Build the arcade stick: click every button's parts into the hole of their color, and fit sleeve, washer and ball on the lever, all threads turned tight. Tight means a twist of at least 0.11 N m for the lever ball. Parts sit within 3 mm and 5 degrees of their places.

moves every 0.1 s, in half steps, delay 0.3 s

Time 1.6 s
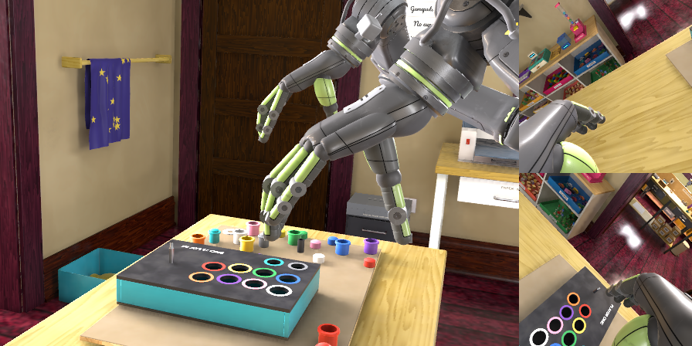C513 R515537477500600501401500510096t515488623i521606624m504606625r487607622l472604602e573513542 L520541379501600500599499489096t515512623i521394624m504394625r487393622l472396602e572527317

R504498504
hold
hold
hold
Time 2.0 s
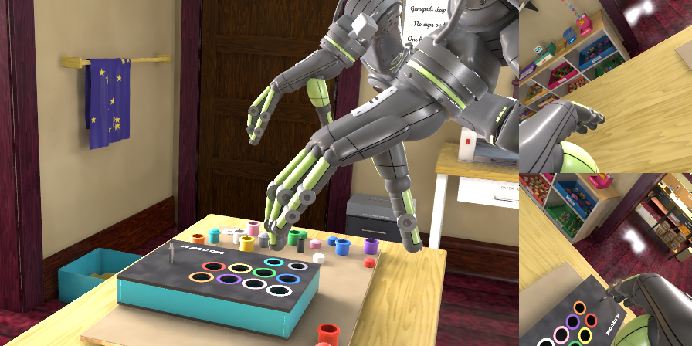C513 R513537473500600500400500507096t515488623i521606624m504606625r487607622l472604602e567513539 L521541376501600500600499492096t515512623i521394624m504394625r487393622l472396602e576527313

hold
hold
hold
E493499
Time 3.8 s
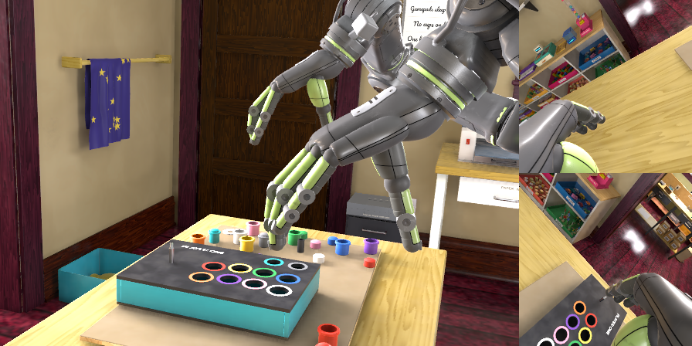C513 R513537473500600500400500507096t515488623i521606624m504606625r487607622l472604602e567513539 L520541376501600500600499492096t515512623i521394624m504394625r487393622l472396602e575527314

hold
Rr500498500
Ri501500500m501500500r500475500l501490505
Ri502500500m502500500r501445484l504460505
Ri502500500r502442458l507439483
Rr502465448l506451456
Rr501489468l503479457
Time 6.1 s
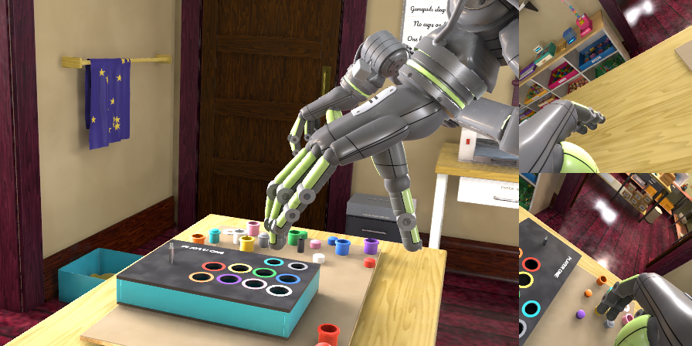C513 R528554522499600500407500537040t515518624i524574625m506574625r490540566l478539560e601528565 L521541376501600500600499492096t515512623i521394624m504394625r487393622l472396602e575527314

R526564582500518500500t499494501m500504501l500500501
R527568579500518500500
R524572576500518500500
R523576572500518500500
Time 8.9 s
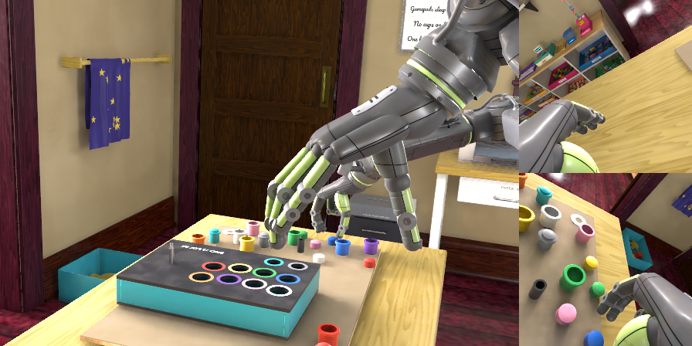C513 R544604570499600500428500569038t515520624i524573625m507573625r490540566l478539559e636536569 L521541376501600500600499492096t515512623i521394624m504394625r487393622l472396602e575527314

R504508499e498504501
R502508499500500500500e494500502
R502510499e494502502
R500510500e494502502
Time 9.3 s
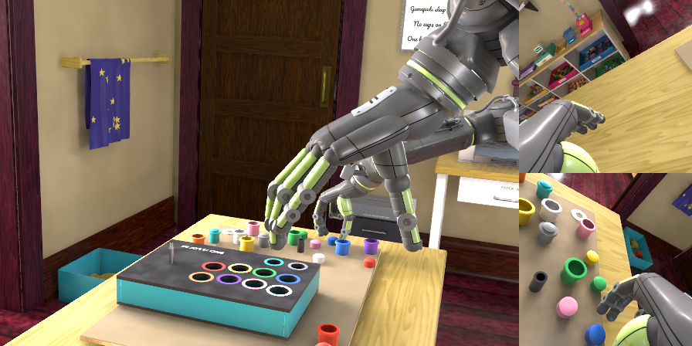C513 R546606570500600500428500569038t515520624i524573625m507573625r490540566l478539559e637536569 L521541376501600500600499492096t515512623i521394624m504394625r487393622l472396602e575528314

R500510500e494502502
R500510497e496500501
R502498499
Rt501500500
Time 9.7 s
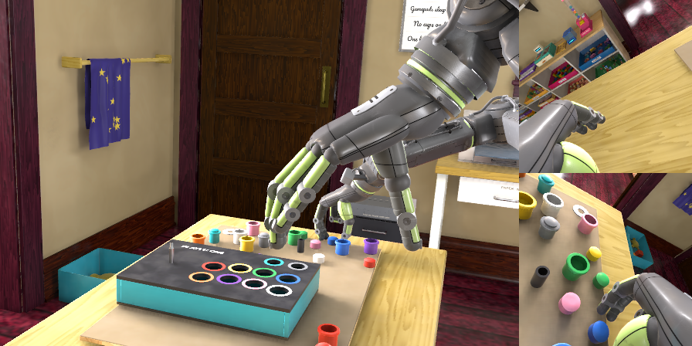C513 R546609570500600500428500569038t515520624i524573625m507573625r490540566l478539559e636536569 L521541376501600500600499492096t515512623i521394624m504394625r487393622l472396602e575527314

hold
hold
hold
hold
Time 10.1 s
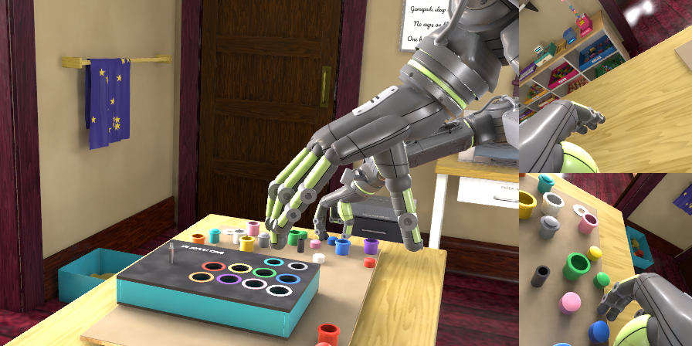C513 R546609570500600500428500569038t515520624i524573625m506574625r490540566l478539559e636536569 L521541376501600500600499492096t515512623i521394624m504394625r487393622l472396602e575527314

R500496497t500505500i500496500m500496500
R500494497502500499500
Ri500496500m500495500
Rt500504500i500496500m500495500
Ri500496500m500495500
Rt500504500i500496500m500495500
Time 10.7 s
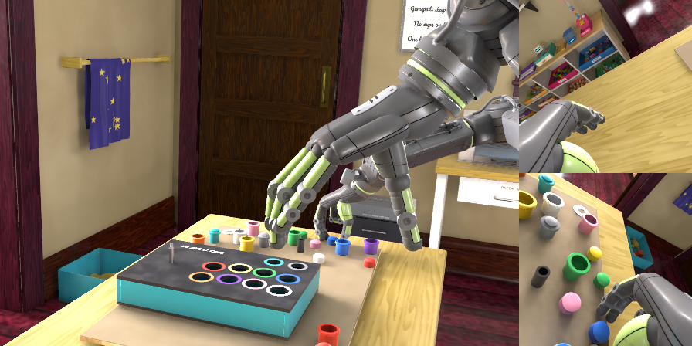C513 R546609570500600500428500569031t515524624i524570625m506570625r490540566l478539559e636536569 L521541376501600500600499492096t515512623i521394624m504394625r487393622l472396602e575527314

Rt500504500i500496500m500495500
R500494497t500504500i500496500m500495500
R500474497t500499500i500496500m499500500
R502452496i500495500m500501500
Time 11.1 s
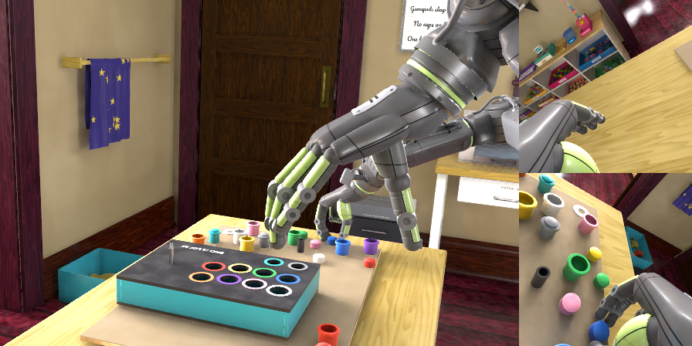C513 R546608570500600500428500569022t515528624i524566625m506564625r490540566l478539559e636536569 L521541376501600500600499492096t515512623i521394624m504394625r487393622l472396602e575527314

R508448475500496500500t500507499i500499500m500497499r500500499
R512456451500492500500t501513497i499498499m500494498r500500497l501500497
R513474443500490500500t501509498i499499499m500496499
R512490446500490500500t501508498i499496498m500496498r500500497
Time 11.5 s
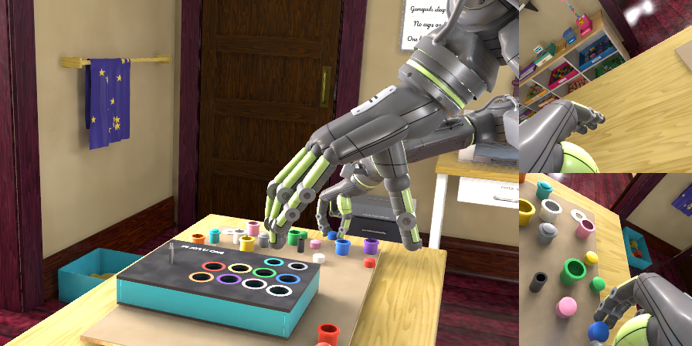C513 R546604570500600500428500569020t515527625i524562626m506563626r490540566l478539559e637536569 L521541376501600500600499492096t515512623i521394624m504394625r487393622l472396602e575527314

R510504458t501509498m500495498r500500497l501500498
R505508472499496498500i499495499m500494498r500500497l501500498
Rt501510497r500500497l500500498
R501500494r500500497l500500498
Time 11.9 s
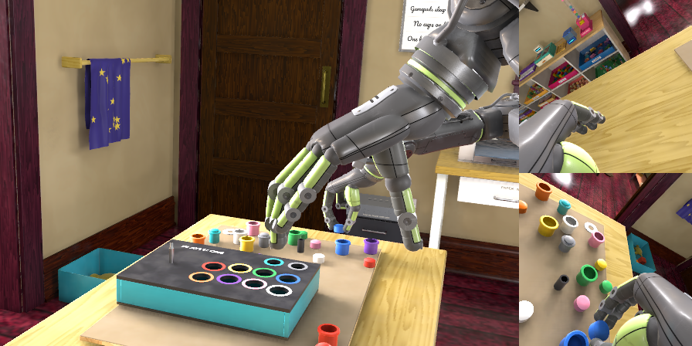C513 R548598559500600500424500565017t515530624i523563625m506562625r490540563l479539557e639535568 L521541376501600500600499492096t515512623i521394624m504394625r487393622l472396602e575527314

Rl500500498
Rr500501497l500501498
hold
hold
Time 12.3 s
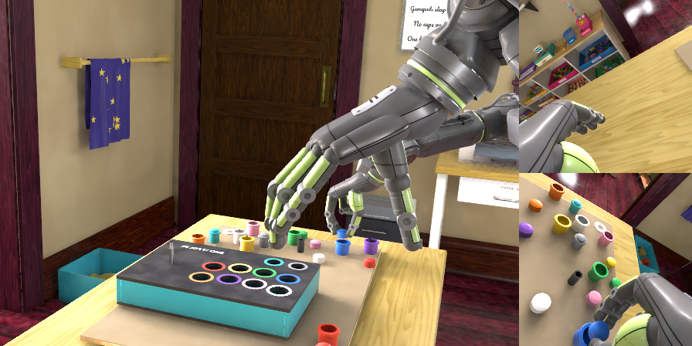C513 R549599555500600500423500563017t515530624i523562626m507562625r490540560l479539554e639535568 L521541376501600500600499492096t515512623i521394624m504394625r487393622l472396602e575527314

R500500500r500501499l500501499
hold
hold
R500498500r499501499
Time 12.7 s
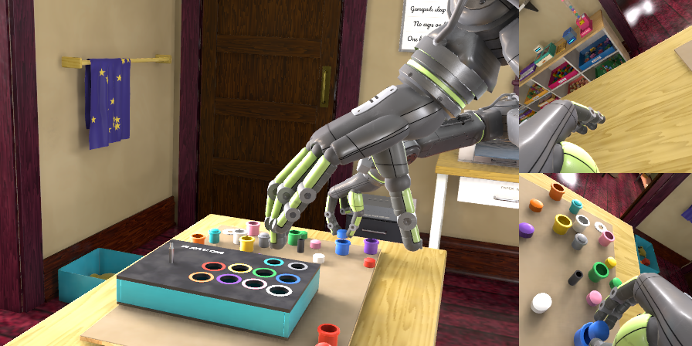C513 R549599555500600500422501563017t515530624i523562626m507562625r490541557l478540552e639535568 L521541376501600500600499492096t515512623i521394624m504394625r487393622l472396602e575527314

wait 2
R503500497
R505502496
R505506496
R503510497
R502510499
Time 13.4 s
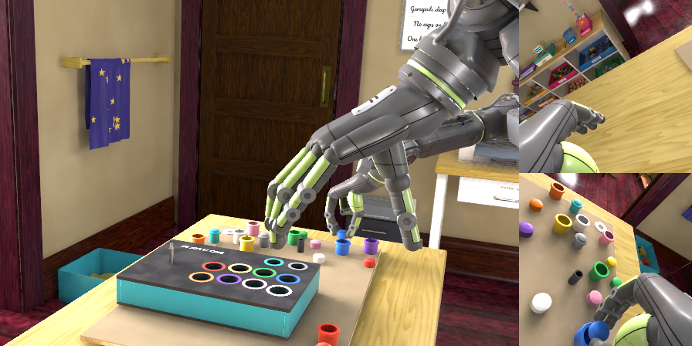C513 R549599555500600500422501563017t515530624i523562626m507562625r490542556l478541551e639535568 L521541376501600500600499492096t515512623i521394624m504394625r487393622l472396602e575527314

R500506500
hold
hold
hold
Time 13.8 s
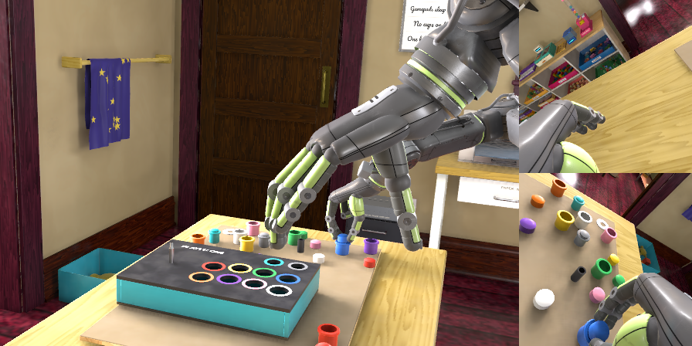C513 R550602555500600500422501563017t515530624i523562626m507562625r490542556l478541551e639535568 L521541376501600500600499492096t515512623i521394624m504394625r487393622l472396602e575527314

Rt501505499i500498499m500497499
R502496499t501500500i500499500m500499500
R502492499t500498500i500502500m500502500
R500490500t500496500i500504500m500504500
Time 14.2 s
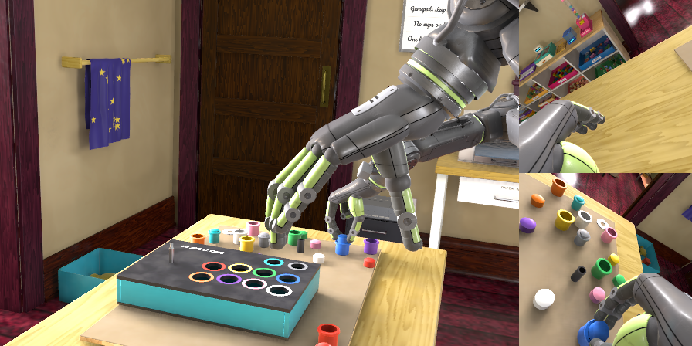C513 R550602555500600500422500563017t515530624i523562626m507562625r490542556l478541551e638535569 L521541376501600500600499492096t515512623i521394624m504394625r487393622l472396602e575527314

Rt499490500i500511500m500512500r500499502l500499502
R500500500t500492500m500511500r501497503l501497503
R502514499t500495500r500499506l501499505
R503526497m500502500r500500504l501500503
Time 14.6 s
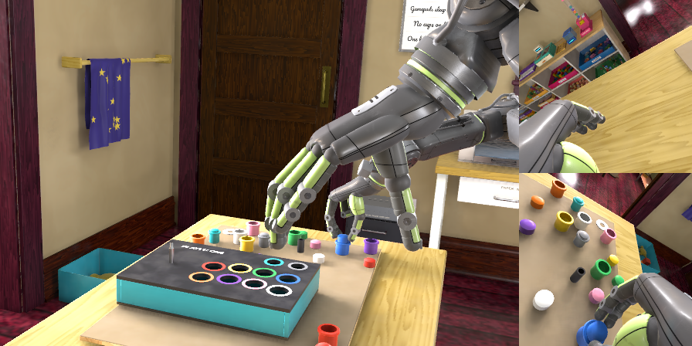C513 R549601555500600500422501563024t515526624i524566626m507565626r490542556l478541551e639535568 L521541376501600500600499492096t515512623i521394624m504394625r487393622l472396602e575527314

R503518497r500500503l500500502
R502506499r500500502l500500502
R502498499501500502500r500500502
Rr500500502l500500502
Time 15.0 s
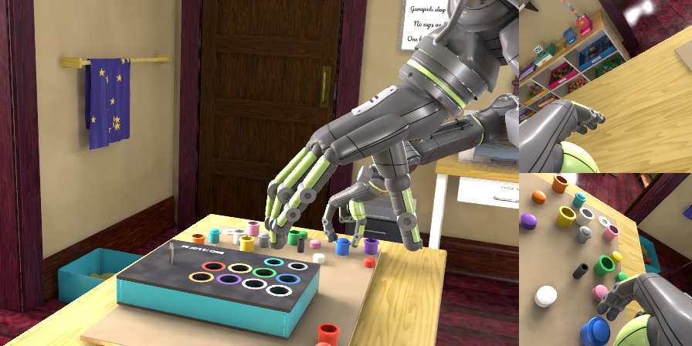C513 R550604555501600500422501563040t515520624i524574626m507574626r490540562l479540556e638535569 L521541376501600500600499492096t515512623i521394624m504394625r487393622l472396602e575527314

R502498499r500500502
Rt500505500i500494500m500494500r500500502l501500502
R500500500
Rt500505500i500494500m500494500
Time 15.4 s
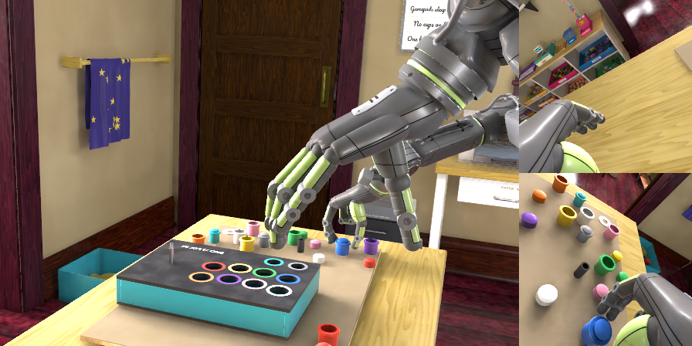C513 R550604555500600500422500563040t515519624i524574626m507574626r490540564l478539558e638535569 L521541376501600500600499492096t515512623i521394624m504394625r487393622l472396602e575527314

Rt500504500i500493500m500494500
Rt500499500i500498500m500494500
Rt500505499i500497499m500498499l500500499
Rt501513497i499496498m499497498r500500497l500500497
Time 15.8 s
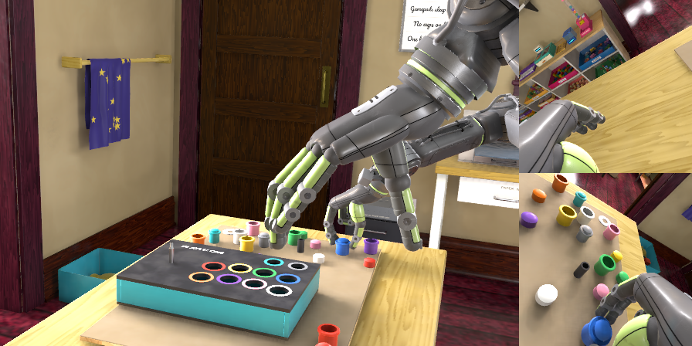C513 R550605555500600500422500563029t515524625i524568626m507568626r490540566l479539560e638535569 L521541376501600500600499492096t515512623i521394624m504394625r487393622l472396602e575527314

R502496499t501518496i499494498m499495497
R502488499t501516496r500500497l501500497
R502470499i499492498m500493497r500500497
R498456491500498500500i499491498r500500497l501501498
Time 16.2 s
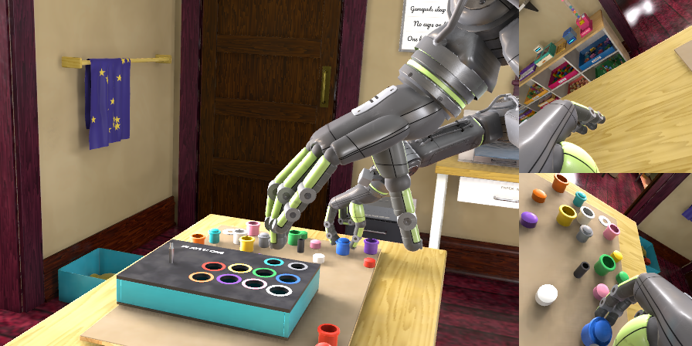C513 R550605555500600500422500563027t515525624i524567625m506566626r490540564l479539558e638535569 L521541376501600500600499492096t515512623i521394624m504394625r487393622l472396602e575527314

R485450463500490500500r500500497l500500498
R470450432500484500500
R460456414500480500500i499493498r500501497l500500498
R456464409502480499500
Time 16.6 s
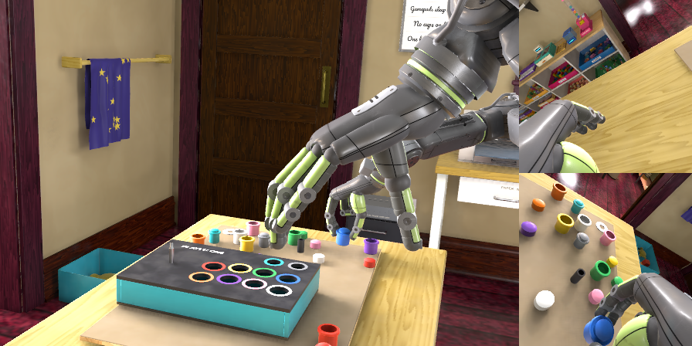C513 R549598554500600500422500562025t515526624i524566625m506566625r490540561l479540555e639535568 L521541376501600500600499492096t515512623i521394624m504394625r487393622l472396602e575527314

R458470408502480499500
R456474406500480500500r499501498l500501499
R456480406500480500500e405500488 Le500502500
R458482408500480500500e401496481
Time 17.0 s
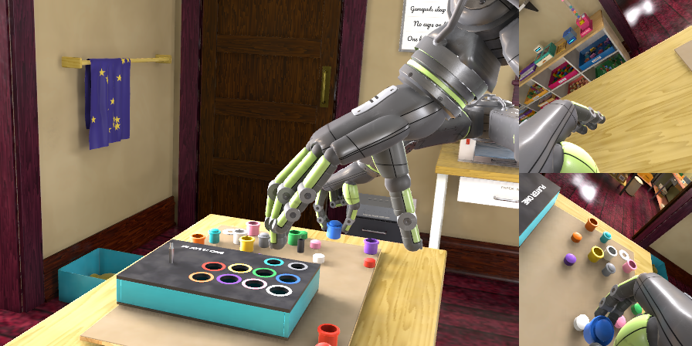C513 R541590536500600501414500550025t515526624i524566625m506565625r490541558l479540553e627537570 L521541376501600500600499492096t515512623i521394624m504394625r487393622l472396602e575527314

R458486405500480500500t502514497m500495499r500502499l500501499e402496475
R458490405498480501500e402498467
R458496405498480501500
R459500407500480500500
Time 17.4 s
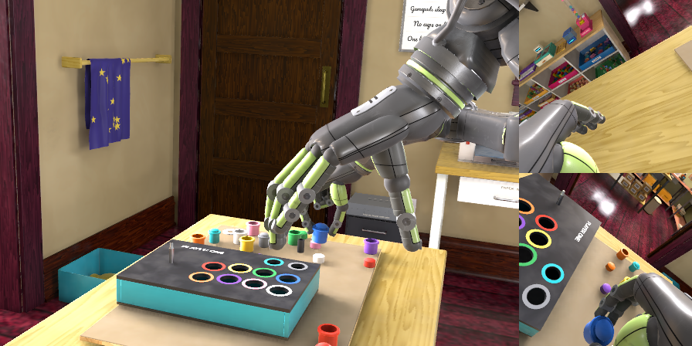C513 R531586516500600501407500537025t515526624i524566625m506565625r490542556l478541552e606537567 L520541376501600500600499492096t515512623i521394624m504394625r487393622l472396602e575527314

R461504415500482500500
R467510426500484500500
R477512447498488501500
R486510467498492501500
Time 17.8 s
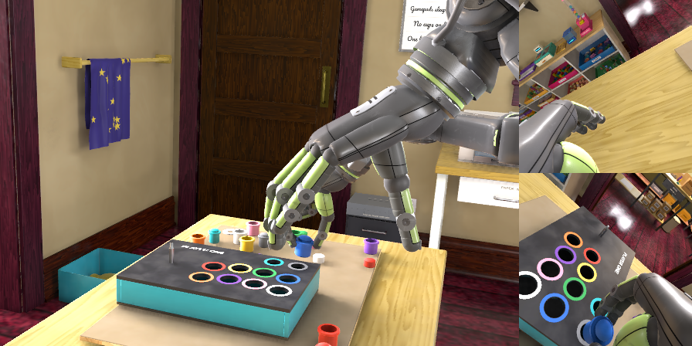C513 R522586495500600501403500523025t515526624i524566625m506566625r490543556l478542551e585538559 L520541376501600500600499492096t515512623i521394624m504394625r487393622l472396602e575528314

R496504485
hold
R501498502
hold
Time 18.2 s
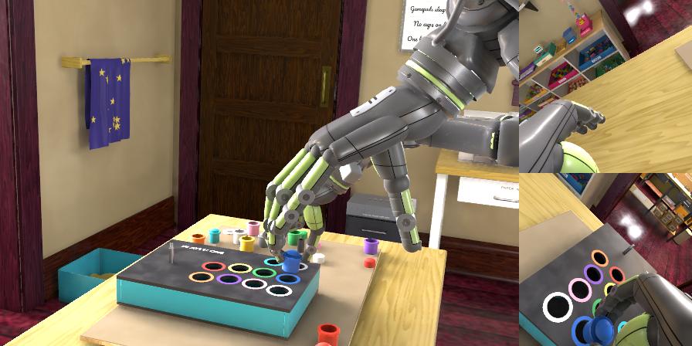C513 R517588485500600500401500515025t515526624i524566625m506566625r490543556l478542551e575539552 L520541376501600500600499492096t515512623i521394624m504394625r487393622l472396602e575528314

hold
R496498501500500490500
R490500500498500481500
R492506499497500484500
R500514500
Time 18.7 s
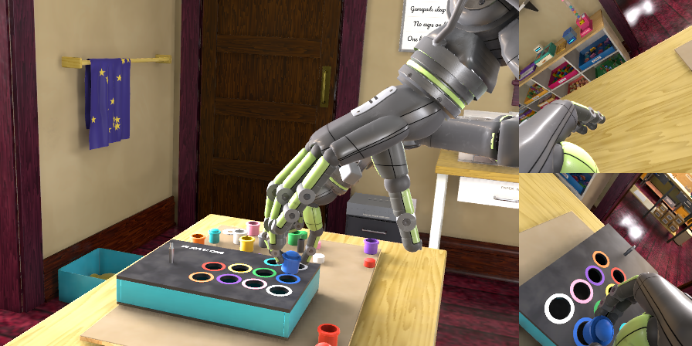C513 R517588484501600500401501515025t515526624i524566625m506566625r490543556l478542551e574540551 L520541376501600500600499492096t515512623i521394624m504394625r487393622l472396602e575528314

R504518502
R504518502e503502503
R501516502
R500512500
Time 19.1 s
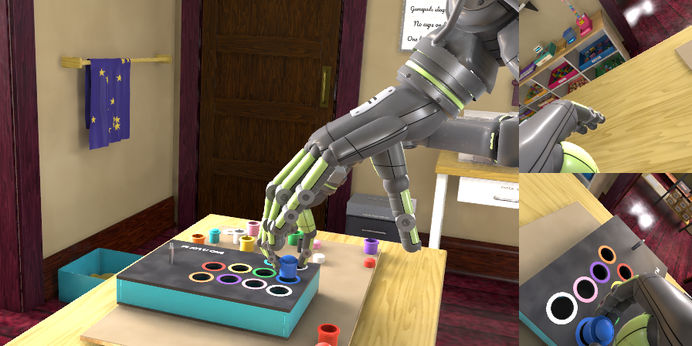C513 R516591484510599499402510515025t515526624i524566625m506566625r490543556l478542551e572540550 L520541376501600500600499492096t515512623i521394624m504394625r487393622l472396602e575528314

hold
hold
hold
hold
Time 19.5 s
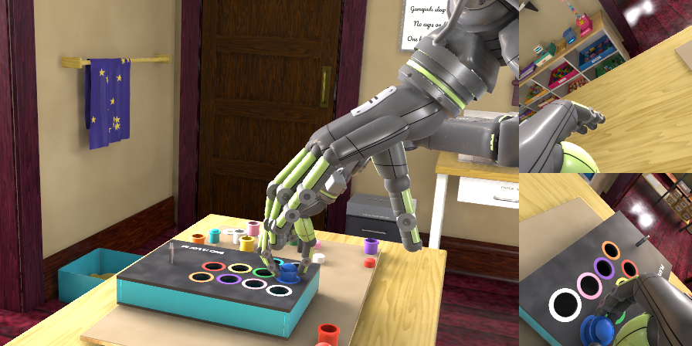C513 R516594484510599499402510515025t515526624i524566625m506566625r490543556l478542551e573541550 L520541376501600500600499492096t515512623i521394624m504394625r487393622l472396602e575528314

hold
hold
R504498502
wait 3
R501496502t501508498i499496499m500497499
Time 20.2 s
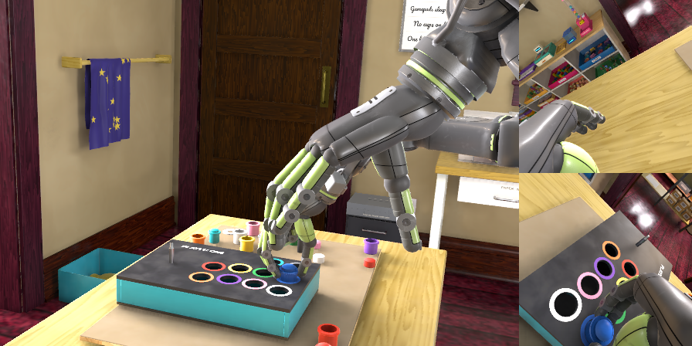C513 R516594484510599499402510515025t515526624i524566625m506566625r490543556l478542551e573541550 L520541376501600500600499492096t515512623i521394624m504394625r487393622l472396602e575528314

R501494502t500499500i500499500m500499500
R501486502t500498500i500502500m500502500
R503482500t500497500i500504500m500504500
R503486500
hold
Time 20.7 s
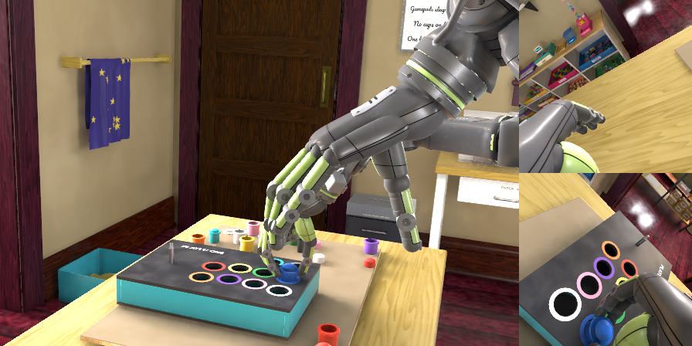C513 R516594485510599499402510515027t515524624i524566625m506566625r490543556l478542551e573541550 L520541376501600500600499492096t515512623i521394624m504394625r487393622l472396602e575528314

Rt500501500i500501500m500501500r500498504l501498502
Rt500501500m500501500r500499504l500499503
Rr500498507l501498506
Rr500499504
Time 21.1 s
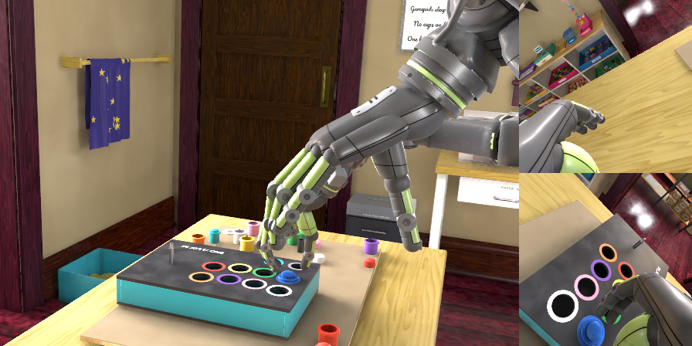C513 R516592485510600499402510515033t515522624i524570625m506570625r490543556l478542551e573540550 L521541376501600500600499492096t515512623i521394624m504394625r487393622l472396602e575528314

R503498500501500507500t500505500i500495500m500495500r500499506l501499505
R504500499503500516500l500500503
R504500499502500519500t500505500i499495500m500495500
Rt500504500i499495500m500495500
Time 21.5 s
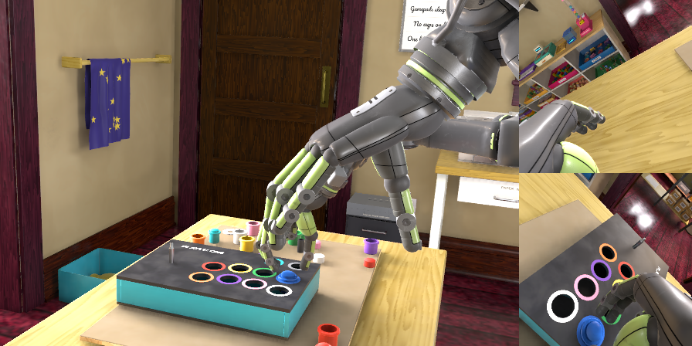C513 R516592485510599499402510515033t515523624i524570625m506571625r490541563l479539557e573540550 L520541376501600500600499492096t515512623i521394624m504394625r487393622l472396602e575528314

Rt500504500i500495500m500495500
Rt500504500i500495500m500495500
Rt500504500i500495500m500495500
Rt500504500i500495500m500495500
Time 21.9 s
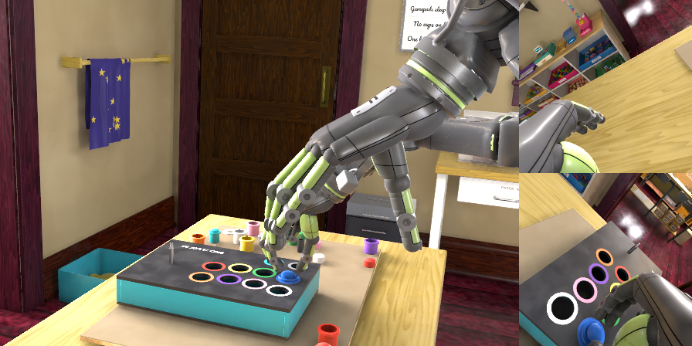C513 R516592484500600500401500515021t515529624i523564625m506564625r490540566l478539560e574541551 L521541376501600500600499492096t515512623i521394624m504394625r487393622l472396602e575528314

R503502500t500505500i500495500m500495500
R501510502t500505500i500494500m500495500
R501518502t500505500i500494500m500495500
R504526502t500505500m500496500
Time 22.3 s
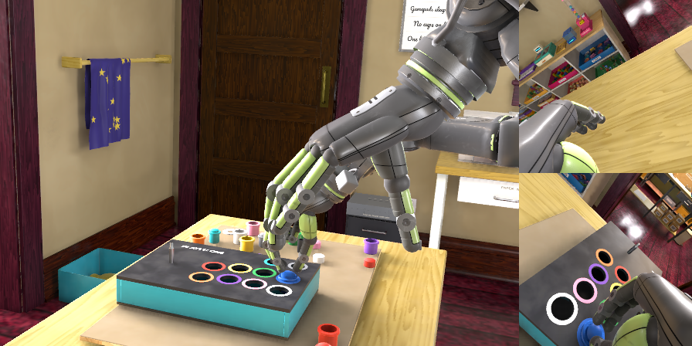C513 R516592484500600500401500515009t515533624i524558626m506558626r490540566l478539560e574541551 L520541376501600500600499492096t515512623i521394624m504394625r487393622l472396602e575528314

R507536502t500503499m500501500
R505546503t500509497i499497498m500499499r500500498l500500499
R504546505r500500497l501500497
R504546505r500500497
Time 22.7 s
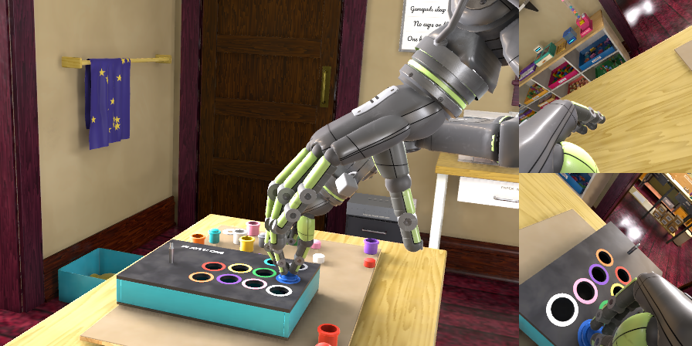C513 R515593484499600500401499515000t515536625i524551626m506551624r490540566l478539560e574542551 L521541376501600500600499492096t515512623i521394624m504394625r487393622l472396602e575528314

Rr500500497l501500497
hold
hold
R502508506t502504499i499497499m500503502r500501499l500501500
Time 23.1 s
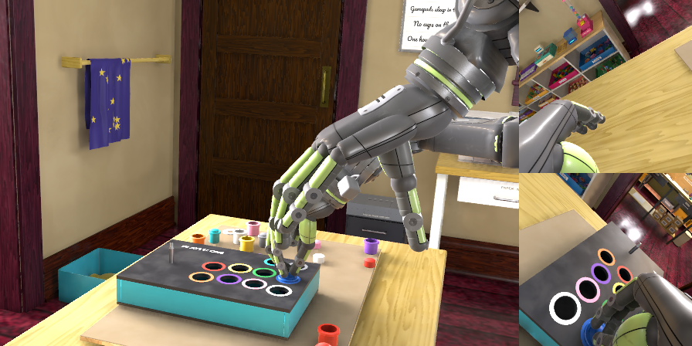C513 R516594484498600500401498515000t514539624i524553626m506550623r490540564l479539557e574543551 L522541375500600500600500492096t515512623i521394624m504394625r487393622l472396602e575528314

R504476515502502496500t502495500i500506500m501511503r500500501l500500501e505478506
R508466548500510500500t501484501i500516501m500518503r500500502l500500502
R516470583500520503500t500481501i500516500m500519501r500499503
R522484602500524500500i499513499r500500502l500500502
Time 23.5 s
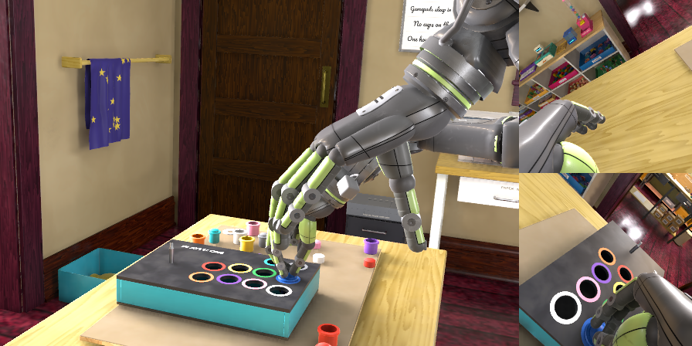C513 R516594484500600500401500515000t514540624i525554626m506550623r490540562l479540555e574542551 L521541376501600500600499492096t515512623i521394624m504394625r487393622l472396602e575528314

R520492603500524500500r500500502l500500502
R517498603500524500500
R516502601500524500500t500499500
R514506602500524500500e567492528
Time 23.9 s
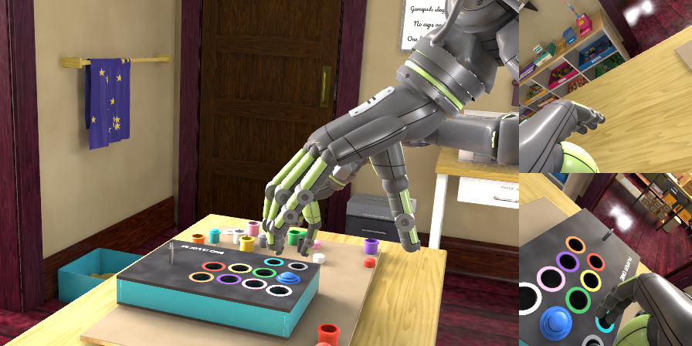C513 R518589499500600500404500527033t515523625i524570626m506571626r490540564l479539558e584539558 L520541376501600500600499492096t515512623i521394624m504394625r487393622l472396602e575528314

R517508603500526500500
R519508601501526502500
R519510601501524502500
R516512601500524500500
